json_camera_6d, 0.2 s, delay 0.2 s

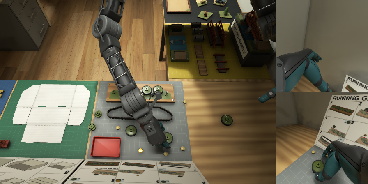R 111 182 722, 45 37 82, 24 83 -50, 38, tips 15 10 124, 15 83 125, 6 44 74, -10 41 66. L 343 48 402, -50 83 25, -65 -56 52, 96, tips 15 12 123, 21 -106 124, 4 -106 125, -13 -107 122. Base. Camera 748, -2 -52 -86
{"right": {"position": [0.111, 0.182, 0.722], "rotation": [0.861, -0.420, -0.286, 0.238, 0.831, -0.503], "gripper": 0.038, "thumb": [0.015, 0.010, 0.124], "index": [0.015, 0.083, 0.125], "middle": [0.006, 0.044, 0.074], "ring": [-0.010, 0.041, 0.066]}, "left": {"position": [0.343, 0.048, 0.402], "rotation": [-0.573, -0.101, -0.813, -0.646, -0.555, 0.525], "gripper": 0.096, "thumb": [0.015, 0.012, 0.123], "index": [0.021, -0.106, 0.124], "middle": [0.004, -0.106, 0.125], "ring": [-0.013, -0.107, 0.122]}, "base": [0.000, 0.000, 0.000]}

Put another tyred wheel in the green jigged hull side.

{"right": {"position": [0.116, 0.186, 0.730], "rotation": [0.861, -0.420, -0.286, 0.238, 0.831, -0.503], "gripper": 0.038, "thumb": [0.015, 0.011, 0.124], "index": [0.015, 0.083, 0.125], "middle": [0.006, 0.044, 0.074], "ring": [-0.010, 0.041, 0.066]}, "left": {"position": [0.343, 0.048, 0.402], "rotation": [-0.573, -0.101, -0.813, -0.645, -0.555, 0.525], "gripper": 0.096, "thumb": [0.015, 0.012, 0.123], "index": [0.021, -0.106, 0.124], "middle": [0.004, -0.106, 0.125], "ring": [-0.013, -0.107, 0.122]}, "base": [0.000, 0.000, 0.000]}
